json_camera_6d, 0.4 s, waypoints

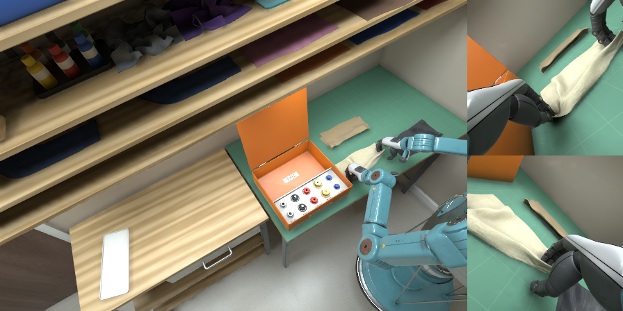R 729 -9 1269, 16 54 83, -48 -69 54, 42, tips 15 18 124, 21 75 125, 4 75 125. L 554 104 1221, 12 49 86, 49 72 -48, 0, tips 12 -44 124, 21 -48 125, 4 -49 125. Base. Camera 1178, -16 -54 -83
{"right": {"position": [0.729, -0.009, 1.269], "rotation": [-0.861, 0.486, -0.151, -0.483, -0.687, 0.543], "gripper": 0.042, "thumb": [0.015, 0.018, 0.124], "index": [0.021, 0.075, 0.125], "middle": [0.004, 0.075, 0.125]}, "left": {"position": [0.554, 0.104, 1.221], "rotation": [0.862, -0.483, 0.152, 0.491, 0.724, -0.484], "gripper": 0.000, "thumb": [0.012, -0.044, 0.124], "index": [0.021, -0.048, 0.125], "middle": [0.004, -0.049, 0.125]}, "base": [0.000, 0.000, 0.000]}

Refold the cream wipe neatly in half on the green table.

{"right": {"position": [0.730, -0.006, 1.271], "rotation": [-0.862, 0.484, -0.151, -0.480, -0.682, 0.551], "gripper": 0.042, "thumb": [0.015, 0.017, 0.124], "index": [0.021, 0.075, 0.125], "middle": [0.005, 0.074, 0.125]}, "left": {"position": [0.554, 0.104, 1.221], "rotation": [0.862, -0.483, 0.152, 0.491, 0.724, -0.484], "gripper": 0.007, "thumb": [0.015, -0.032, 0.125], "index": [0.022, -0.060, 0.126], "middle": [0.004, -0.061, 0.126]}, "base": [0.000, 0.000, 0.000]}
